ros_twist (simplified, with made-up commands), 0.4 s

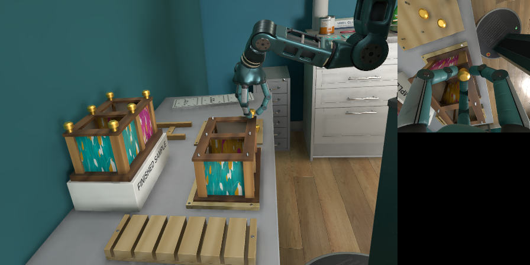R 279 264 156, -1 -1 -100, -98 -18 1, 25, tips 0 -22 151, 19 11 151, -16 9 152. Base. Camera -560 735 525, 86 -30 -40, -37 -92 -11

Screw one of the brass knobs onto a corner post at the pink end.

twist: {linear: {x: -0.001, y: -0.002, z: 0.002}, angular: {x: 0.00, y: 0.01, z: 0.17}}
gripper: {position: 0.007}
thumb: {thumb_x: 0.000, thumb_y: 0.024, thumb_z: -0.008}
index: {index_x: -0.027, index_y: -0.014, index_z: -0.010}
middle: {middle_x: 0.026, middle_y: -0.014, middle_z: -0.013}
cmd_vel: {linear: {x: 0.000, y: 0.000}, angular: {z: 0.000}}
